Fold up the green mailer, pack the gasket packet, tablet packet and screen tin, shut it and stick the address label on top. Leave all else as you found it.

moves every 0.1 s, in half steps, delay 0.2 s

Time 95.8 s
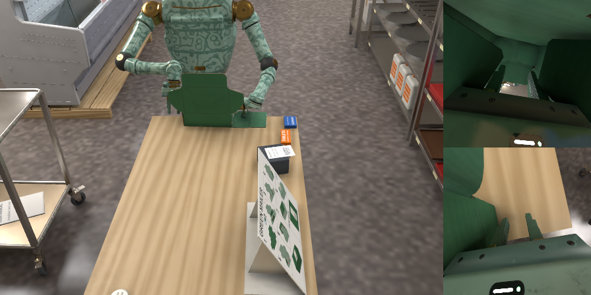C535 R431783721492588453401497511035e369734774 L480775722402518513487500401048e556751782

R496504502499500502465
R497502501499500495500
R497502501500500488500
R497500501501500487500
R499500502498500487500 L500490500
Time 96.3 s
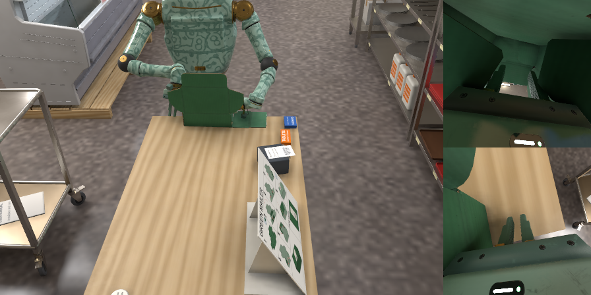C535 R429787721483586451402486511000e371735773 L480775722402518513487500401048e556751782

R499500502498500487500 L500472500
R499500502499500490500 L499456502
L499452502
L500464500500500500460
L500482500500500500460
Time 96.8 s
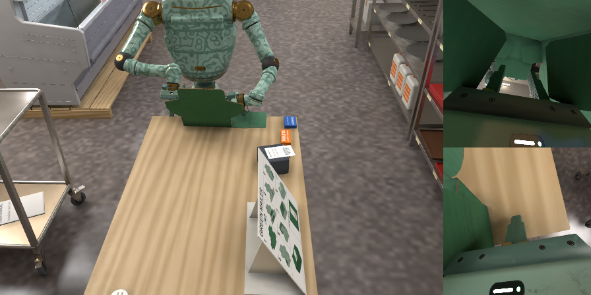C535 R429787721493587450401498511000e366735776 L480770722402518513487500401048e558750782

L500496500502500501460
hold
L501500503499500502500
hold
L500498500
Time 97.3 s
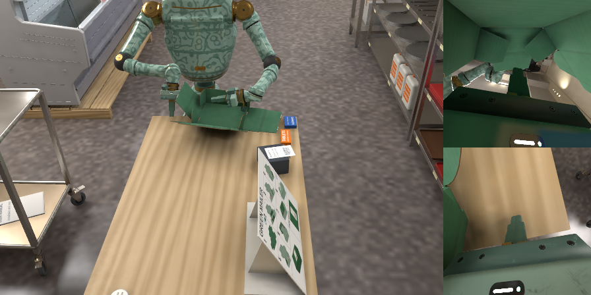C535 R429787721493586450401498511000e366735776 L480765722402517513487501401000e560748782

L500498500
hold
hold
hold
R499498502
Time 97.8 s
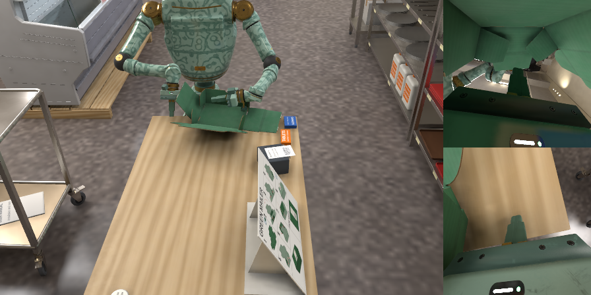C535 R429787721493586450401498511000e366735776 L480765722402517513487500401000e560749782

hold
R499500502
hold
R499500502
hold
R490498501
R442488503 L501498503
R394476510500498500500
R384454520502492501500e399436554
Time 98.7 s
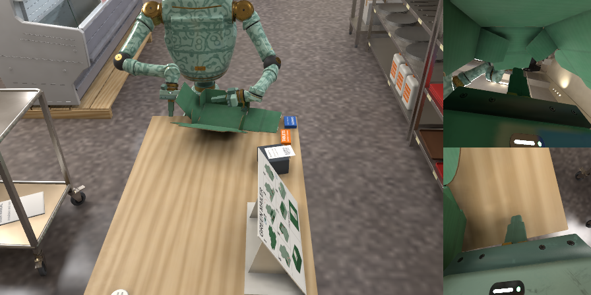C535 R426787722493587450401498511000e365735777 L480765722402517513487500401000e560749782

R406430531502482504500
R454404543503468506500
R499386553506458510540
R531384558506452513540
R554396559506450513540
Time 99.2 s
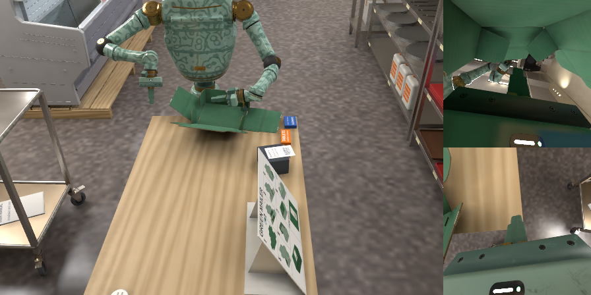C535 R405768730499587451400495493000e342719790 L480765722402517513487500401000e560748782

R587428553507450511521
R619462546507450511500
R635482542505450512500 L501500498
R637488543505452512500
R634488544506454510500
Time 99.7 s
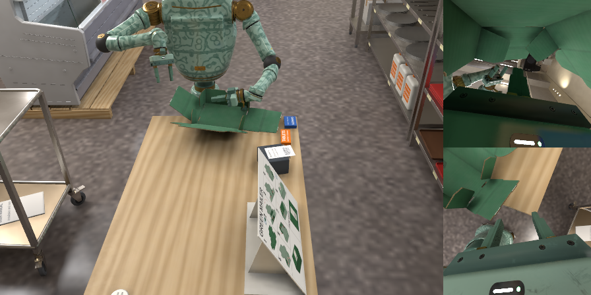C535 R427749744511590458415486449060e347709778 L480765722402517513487500401000e560748782

R634492541506454510500
R634502532506452510500
R633518518506450510500e626526467
R623542491505450507500e606560492
R604558473505454507500e586572508
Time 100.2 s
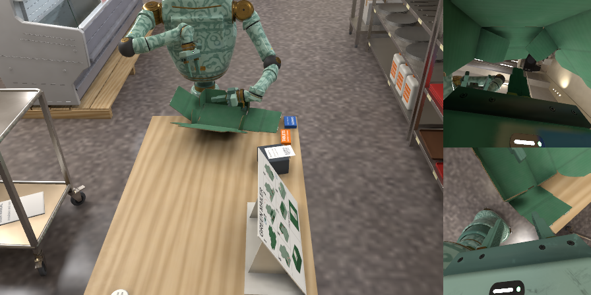C535 R463748753517593468448481417060e381707755 L480765722402517513487500401000e560748782

R560542477502472504500
R519514490
R501500498
hold
R501504498
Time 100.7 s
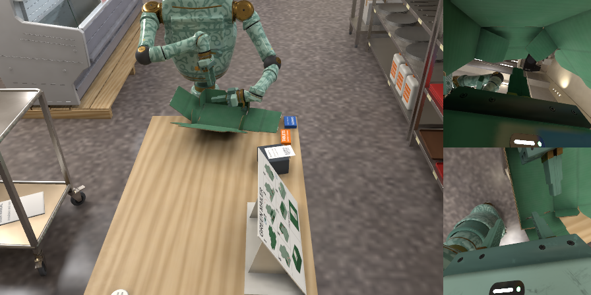C535 R481757750519595476472482406060e400718755 L480765722402517513487500401000e560748782

R508524493
R514544487
R516552484501498498500
R517552482
R515552483
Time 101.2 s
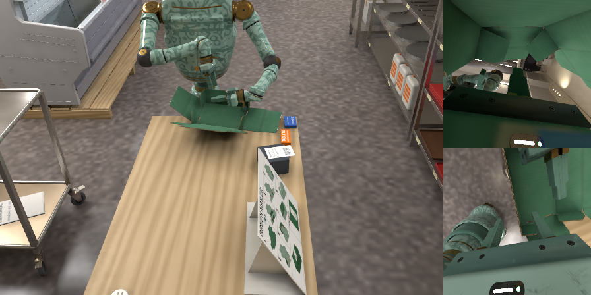C535 R483763748520595477472482406060e401722757 L480765722402517513487500401000e560748782

R510550487
R506530494
R503510499
hold
R500498500500500500460
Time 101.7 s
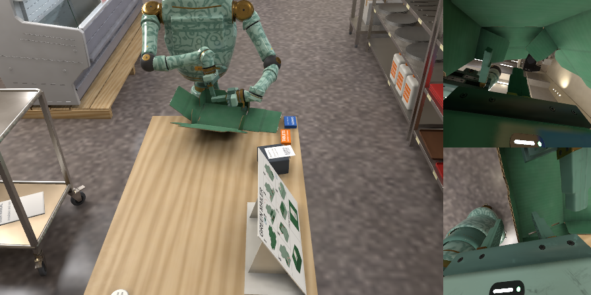C535 R486775744520595477473483405060e403730761 L480765722402517513487500401000e560748782

R500498500500500500460
R500500500500500500460
R499500502500500500480
hold
hold
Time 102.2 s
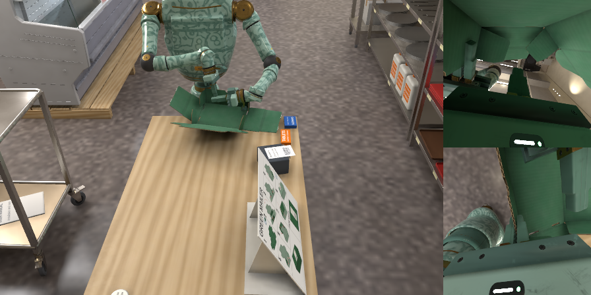C535 R486775744520595477473483405003e403730761 L480765722402517513487500401000e560748782

R500498500
hold
R499502502 L499498502
R497516505 L499488502
R493530508 L500478500
R482534508500498500500 L500474500
R465534508502496501500 L500476500500500500540
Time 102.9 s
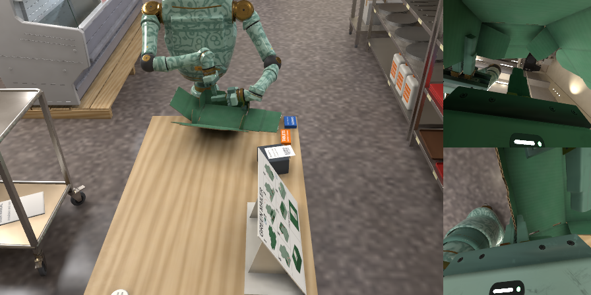C535 R486777745521595477473483405003e403731761 L480763722402517513487500401000e560748782

R446526505505492499500 L499476495503500499540
R430516505508490498500 L497480489505498499540
R419506504510490499500 L497484485507496500520
R415502503513490498500 L498488483510496499500
R413500502513488498500 L498490480512496500500
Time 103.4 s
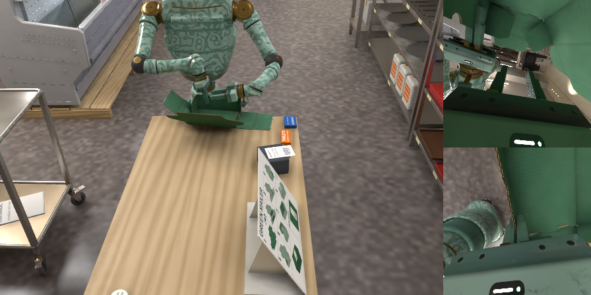C535 R472784746523596482480487403003e390734765 L480758720402518512488503401050e562746780

R414500501513488498500e423488529 L496492479512494500500
R424500500512490500500e435490529 L495496481512494500500
R439500501510492499500 L497500482510494499540
R457500503507494500500 L499506486511494497540
R471500502 L501512491513494498530
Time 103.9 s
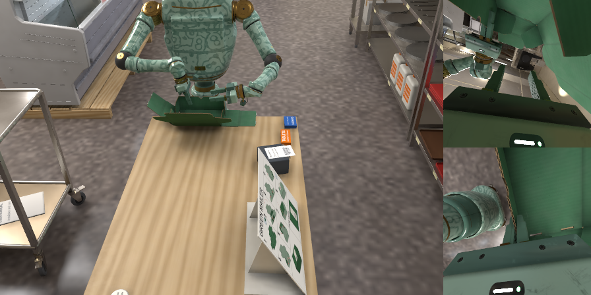C535 R450784747526596495491498400003e369731772 L479756715402517510493513401065e560744777

R486500501 L499518497512496500500
R496500500 L500520500510496499500
L500512500505496499500
L500504500503498499500
hold
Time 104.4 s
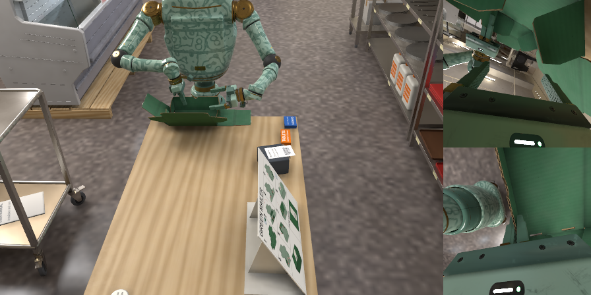C535 R445784747526597498493500400003e363729774 L479760713402517507497524403110e559744776

hold
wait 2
L501534487
L499564478
L499546502495500501500
L502512532488502500500
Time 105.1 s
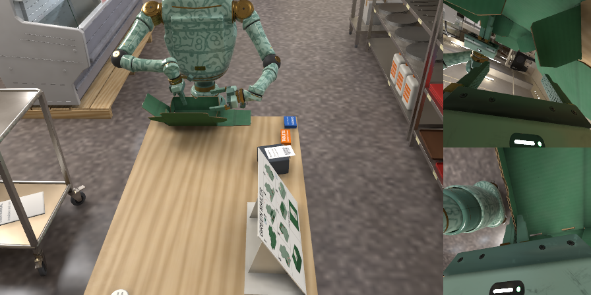C535 R445784747526597498493500400003e363729774 L479763712402517507498524403110e558745775

L505496547
L504496549e526516543
L502502548500500500500
L501508547497500501500
L500516535490502501500
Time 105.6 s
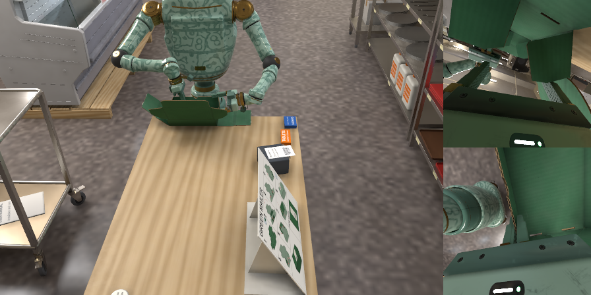C535 R445784747526597498493500400003e363729774 L480768718402517507497519402110e559749782

L501520522481506501500
L499522509484506500500
L497520501490504501488
L499520497493502500500
L499516497496502500485
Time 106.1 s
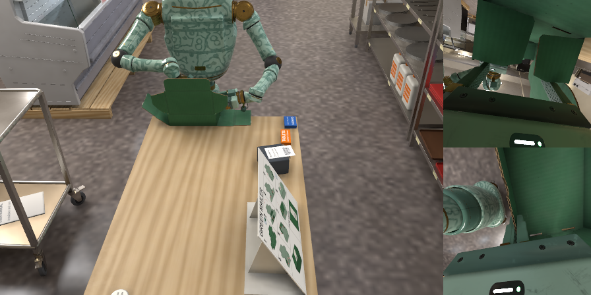C535 R445784747526597498493500400003e363730774 L480771726402517506495506400109e561752789

L499516497498502499500
L499512495501502498483
L499514495
L499514497
hold
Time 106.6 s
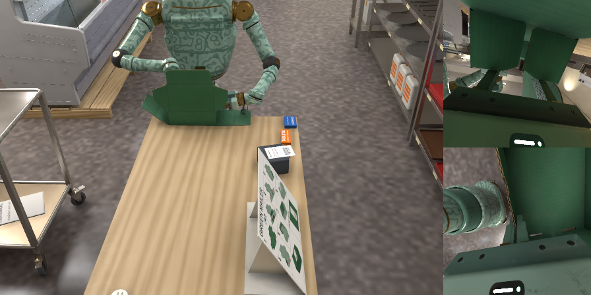C535 R445784747526597499492501400003e364729774 L480773725402517507493500400065e560752788

L500512500500500500483
hold
hold
hold
hold
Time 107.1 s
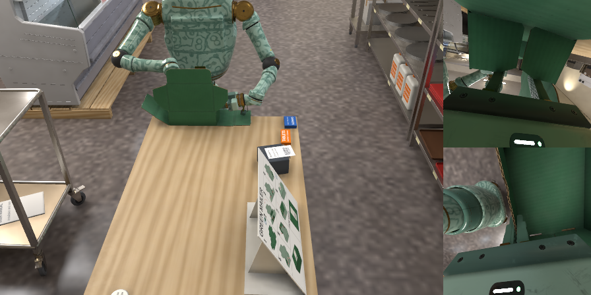C535 R445784747526597499492501400003e364729774 L480773725402516506493500400049e559752788

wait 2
R500498500498498499532
L500512500
L499512502
hold
R499496497
R492472498
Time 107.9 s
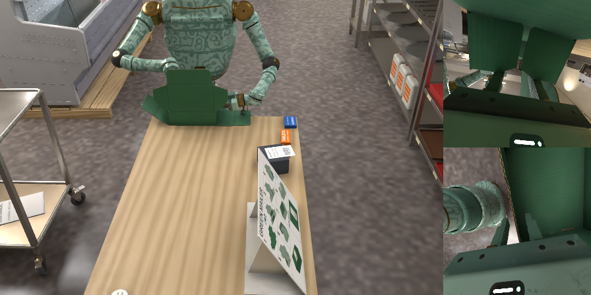C535 R445784747526597499493501400035e363729774 L480773725402516506493499400048e559752788

R486446501 L499514502
R483436502
R478434501501504498485
R461436500509522489500
R442440501517542475500
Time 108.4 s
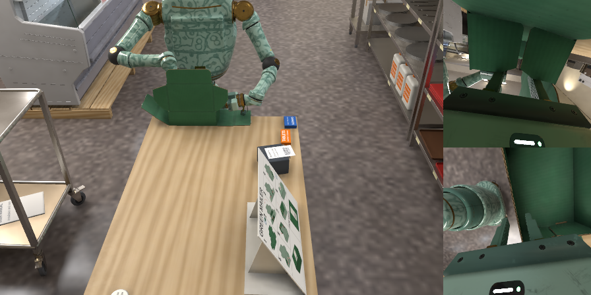C535 R442774747526596498493500400035e360724773 L480774725402516506493499400048e559752788

R424456495521552468500
R418474487521554468500
R414492480521554468500
R412500476519554467500
R409504473519554467500
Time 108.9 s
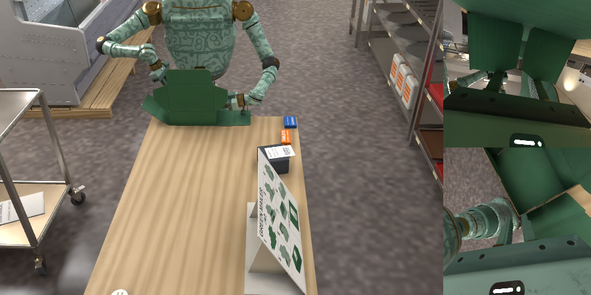C535 R426761746545589497460518410020e342715788 L480774725402516506493499400048e559752788

R408504472519552467500
R408502472518552469500
R409504473520554470500
R416512470520554470500
R428522465518552469500
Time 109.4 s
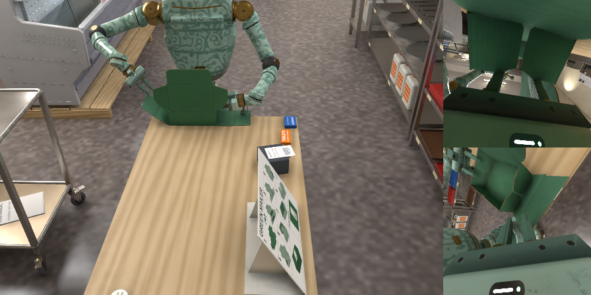C535 R401761740566573484433548444020e330708810 L480774725402516506493499400048e559752788

R453542461518552469500
R479564457518552469500
R503584460515544474500
R519588467511534481500
R519556483508520491500
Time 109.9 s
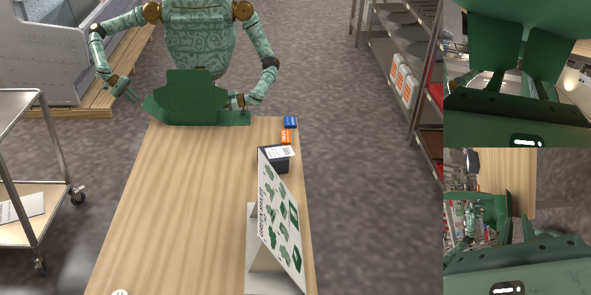C535 R385770730572557461435575490020e329710816 L480774725402516506493499400048e559752788

R510520494504506498500
R504502500500500500500
hold
hold
hold
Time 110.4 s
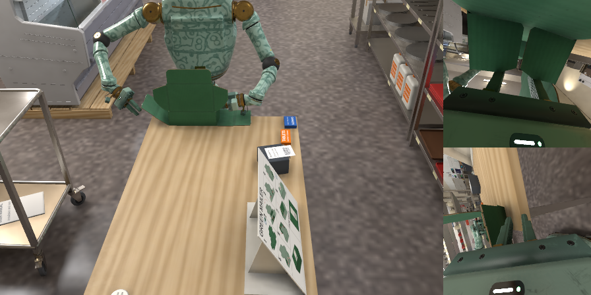C535 R388782726570553452441581505020e333719813 L480774725402516506493499400048e559752788

hold
R502500497
hold
hold
R501500498
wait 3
Re505512507
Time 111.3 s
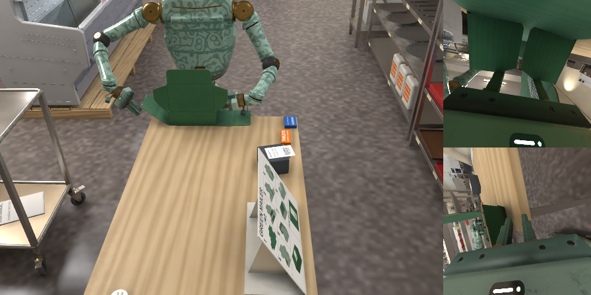C535 R388782726570553452441581504020e333719813 L480774725402516506493499400048e559752788

Re508524514
Re510528515
R501500498e512530516
Re513532517
Re514532515
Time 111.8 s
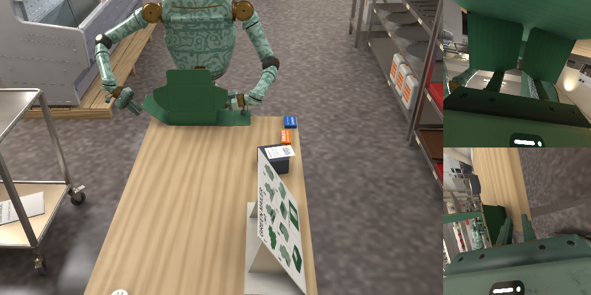C535 R388782726570553452441581504020e334723816 L480774725402516506493499400048e559752788

hold
hold
R498492499500500500480
R484454500498502499500
R477412500497504501500
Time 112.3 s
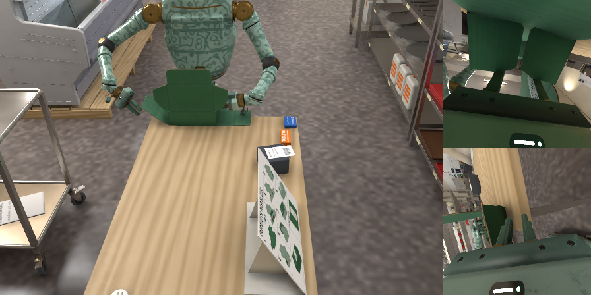C535 R388782726570553452441581504015e337728818 L480774725402516506493499400048e559752788

R507396495497504501500
R550404483497504501500
R584436475496504500500
R606466474
R615488474497502498500
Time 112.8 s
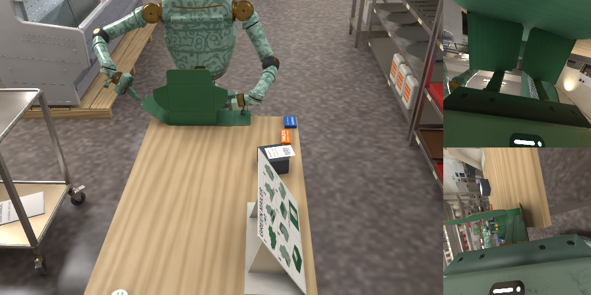C535 R392760723568553448441580505000e331716819 L480774725402516506493499400048e559752788

R610496469496504500500
R576498454
R537496433
R515496423
R512496428
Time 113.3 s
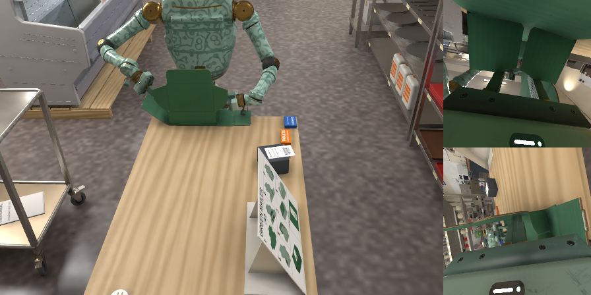C535 R417757714567551445441581503000e339726805 L480774725402516506493499400048e559752788

R508498454
R501500491
R488506549502500501500
R471508594503498499500
R439506592503496499500
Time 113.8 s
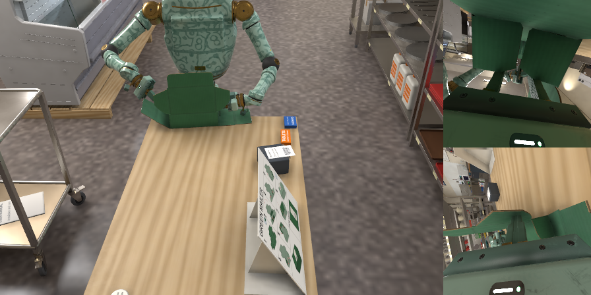C535 R419756703567551446441581504000e346729794 L479774724401516506494499400048e559752788

R408506567503496499520
R389510544503496499500
R385520530503496499500
R401550523503494499500
R425584517503494499500
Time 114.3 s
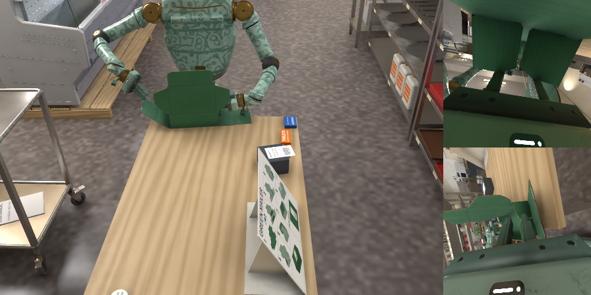C535 R397758723568552449441581504020e332717815 L479774724402516506494499400048e559752788

R478602506503496499500
R524602495503498499500
R529564494502498501500
R513522498
hold
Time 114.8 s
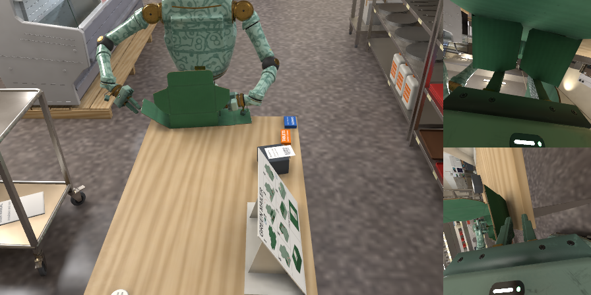C535 R389781725571552453442582504020e336726818 L479774724402516506494499400048e559752788

hold
R519494451502486501500
R539484414502476501530
R545472434500482500500
R543466481500492500536
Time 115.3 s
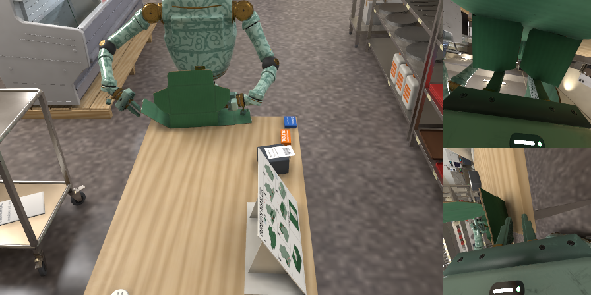C535 R392781718574553458442581500021e339730813 L479774724402516506494499400048e559752788

R553466505
R567470509
R572474507
R566480506
R539490504
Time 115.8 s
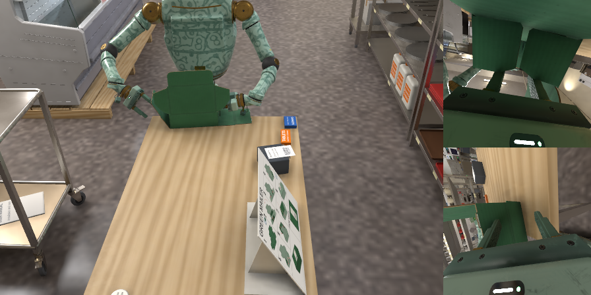C535 R407773714576553462441581497070e343731803 L479774724402516507493499400048e559752788

R515496502
R502500501500500500500
hold
R504500500
R525498501
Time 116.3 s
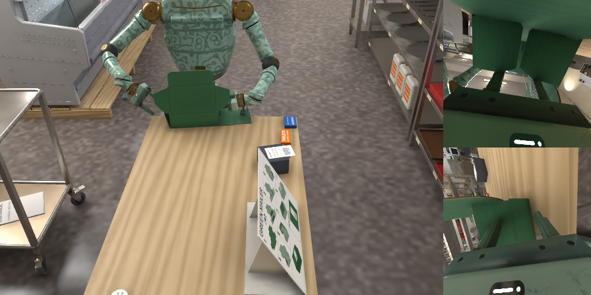C535 R414771715576553462441581497070e344732801 L480774724402516507493499400048e559752788

R547496502500502500480
R562484504497506501500
R567476504494508503496
R555492504494504510500
R540518503497500521507
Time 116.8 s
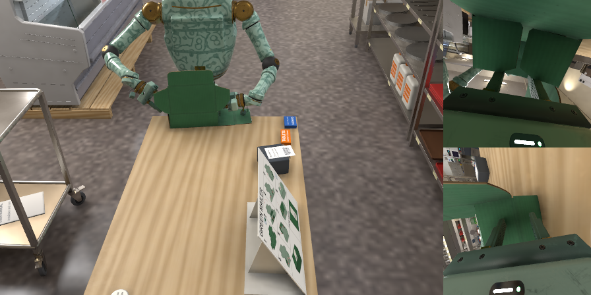C535 R424769716574553459441581497050e345732799 L480774724402516507493499400048e559752788

R531532502499500530500
R525532501498500536500
R518532501497500540500
R512530500498500538500
R507522500499500525500
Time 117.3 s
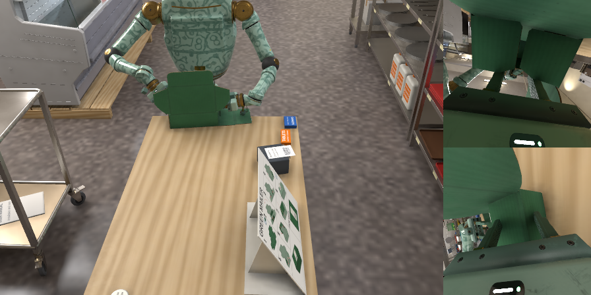C535 R433773716559568456423564496068e350734793 L479774724402516507493499400048e558752788

R504512500501500510497
R503508499
hold
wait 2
R501512498501500514495
R499520497500500528487
